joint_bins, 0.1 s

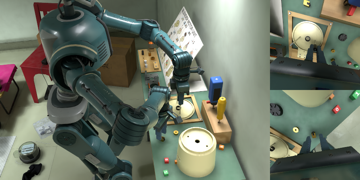R joints 87 62 -116 127 -109 69 -73, 329 -243 844, 0 0 -100, -61 -79 0, 30. L joints 72 -6 -82 72 69 -94 75, 434 -108 893, 0 1 -100, -1 -100 -1, 12. Torso joints 408. Base. Camera 217 -1039 1734, 2 78 -63, 99 -8 -7

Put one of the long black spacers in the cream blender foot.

128 128 128 128 128 128 128 69 124 127 126 125 125 132 127 0 128 128 128 128
